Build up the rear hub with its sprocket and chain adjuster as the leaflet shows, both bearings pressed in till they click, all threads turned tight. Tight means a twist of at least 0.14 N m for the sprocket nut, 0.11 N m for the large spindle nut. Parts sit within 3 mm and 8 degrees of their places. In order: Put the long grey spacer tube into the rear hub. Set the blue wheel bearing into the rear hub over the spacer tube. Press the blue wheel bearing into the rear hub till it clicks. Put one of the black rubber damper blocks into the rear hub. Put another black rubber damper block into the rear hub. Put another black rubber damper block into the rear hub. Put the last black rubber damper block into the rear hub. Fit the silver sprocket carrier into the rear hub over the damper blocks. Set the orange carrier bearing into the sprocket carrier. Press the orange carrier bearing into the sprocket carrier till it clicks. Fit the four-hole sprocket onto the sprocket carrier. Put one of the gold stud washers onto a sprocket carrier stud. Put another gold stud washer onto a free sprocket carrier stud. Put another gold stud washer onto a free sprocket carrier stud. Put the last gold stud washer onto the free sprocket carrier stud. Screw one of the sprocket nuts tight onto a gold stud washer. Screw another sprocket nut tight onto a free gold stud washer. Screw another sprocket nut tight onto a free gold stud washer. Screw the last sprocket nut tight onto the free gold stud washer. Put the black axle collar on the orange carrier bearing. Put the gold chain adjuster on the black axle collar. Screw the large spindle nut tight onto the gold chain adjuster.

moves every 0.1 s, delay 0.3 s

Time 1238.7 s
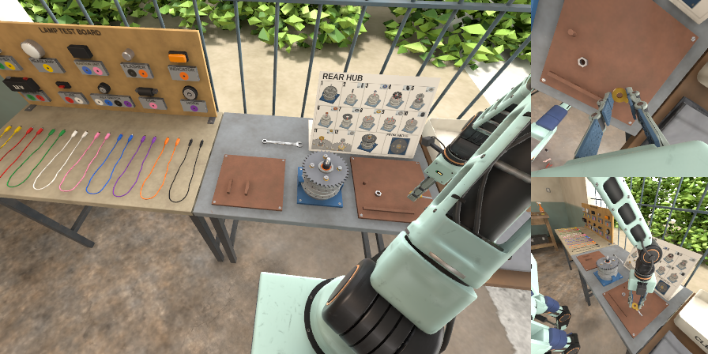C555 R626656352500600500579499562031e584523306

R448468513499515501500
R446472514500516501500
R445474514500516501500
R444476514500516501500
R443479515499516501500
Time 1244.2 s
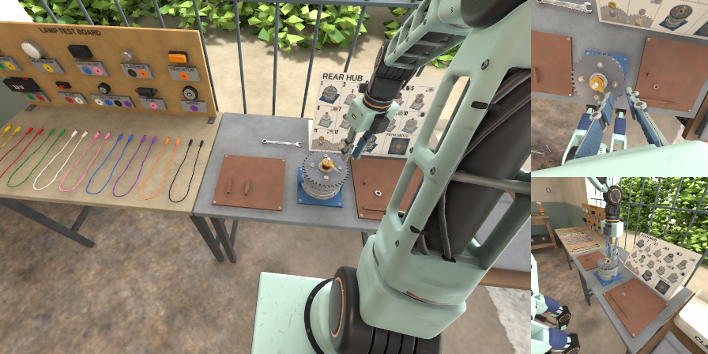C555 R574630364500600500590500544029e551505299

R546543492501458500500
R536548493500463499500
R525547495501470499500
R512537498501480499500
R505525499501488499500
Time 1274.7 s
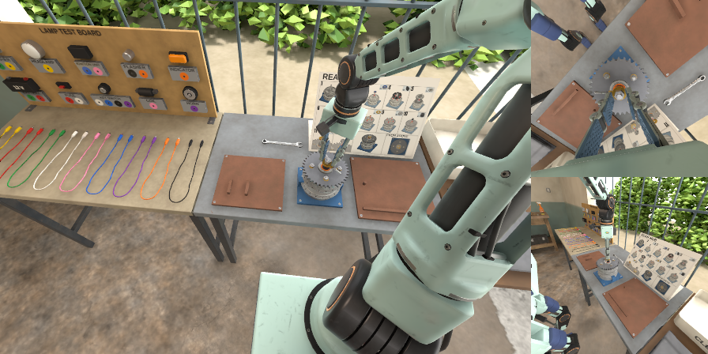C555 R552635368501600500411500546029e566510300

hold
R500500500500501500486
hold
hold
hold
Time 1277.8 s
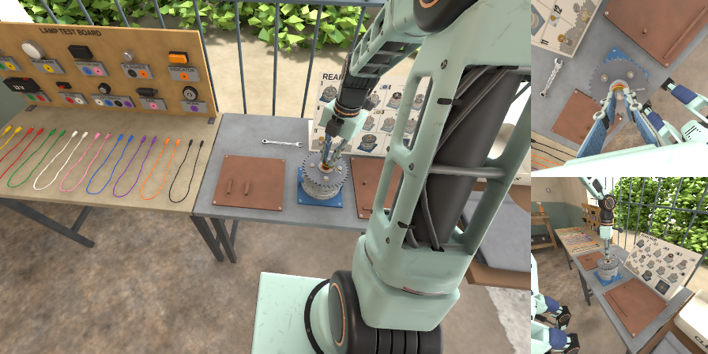C555 R552635368500600499563500422018e541506303

R499500501500558500500
R499501500500558500500
R499501500500557500500
R499501500499545500500
R499501500499528500500
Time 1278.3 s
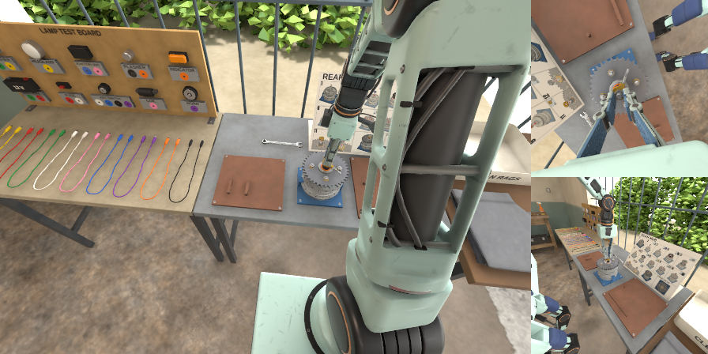C555 R552635368500600500452500412018e533507304

R498501500500519500500
R498501500500516501500
R498501500500515501500
R498501500500515500500
R498501500499512500500
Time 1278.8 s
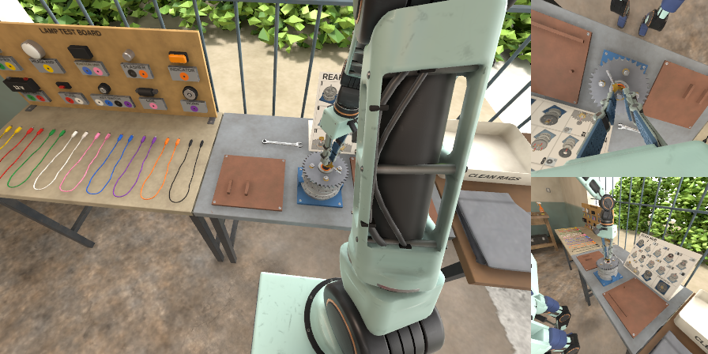C555 R552635368500600501409501458018e529508305

R498501499499508501500
R498501499500506501500
R498501499500505500500
R498501499500505500500
R500500500500499500500
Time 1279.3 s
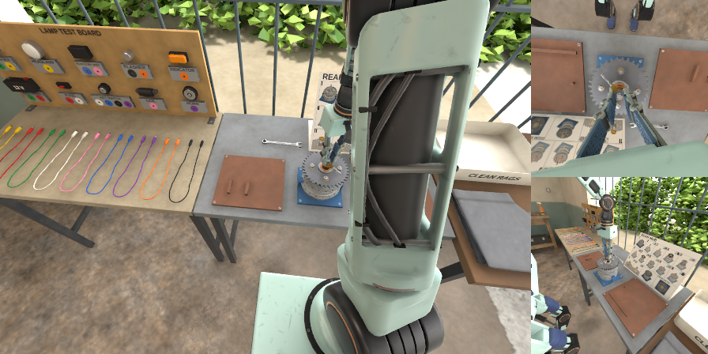C555 R553635368500600500402500478019e527508305

hold
hold
hold
hold
R500500500500499500512
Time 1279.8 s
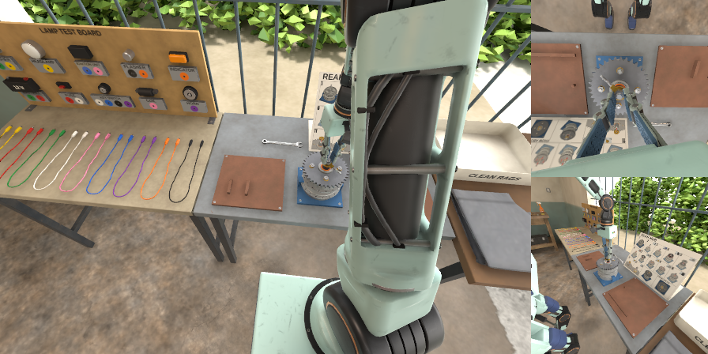C555 R553635368501600501402501482019e527508305

hold
hold
R500500500
hold
hold
R500490499
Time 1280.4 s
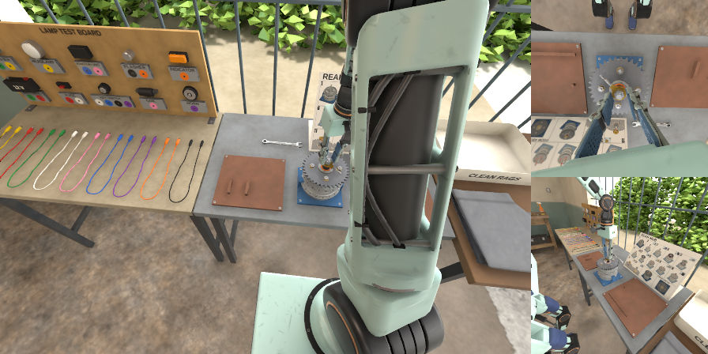C555 R553635368501600501402501481031e527508305

R500479498500500500530
R499467494500500501500
R498460489
R499458486499500500500
R499461486
R499470489
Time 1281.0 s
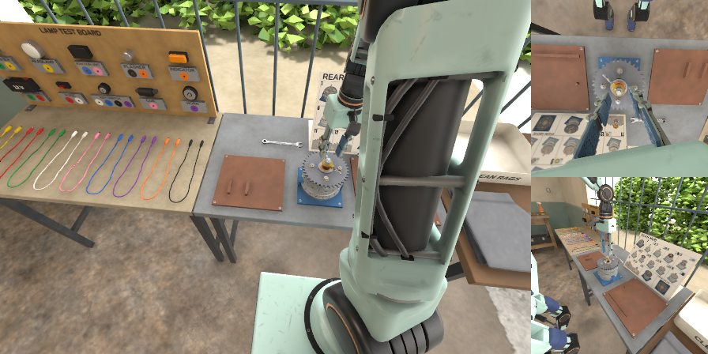C555 R552622366500600501402500481053e529503295

R499481492
R499491496
hold
hold
hold
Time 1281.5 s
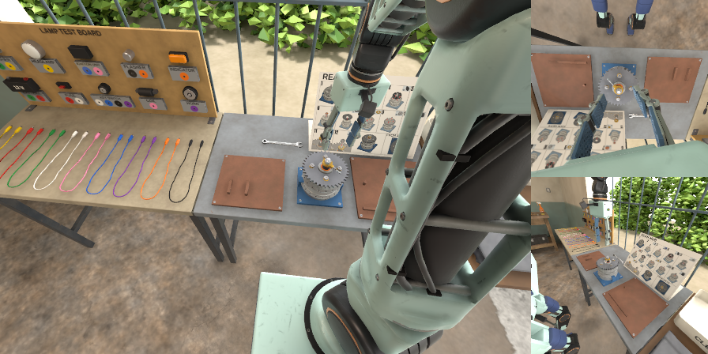C555 R552608360500600500402500481061e532499283

hold
hold
hold
hold
hold
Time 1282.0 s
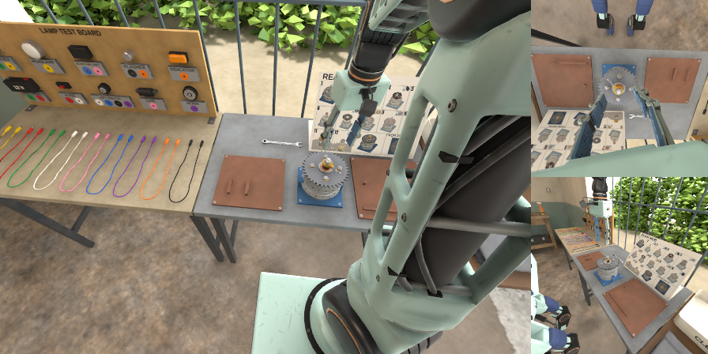C555 R552608360500600500402500481061e532499284

hold
hold
hold
hold
hold
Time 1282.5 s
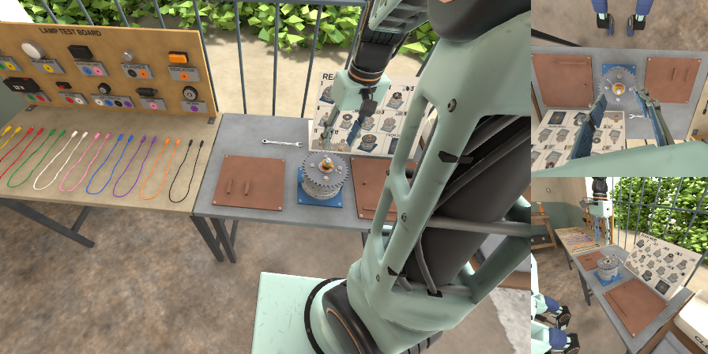C555 R552608360500600500402500481061e532499284

done
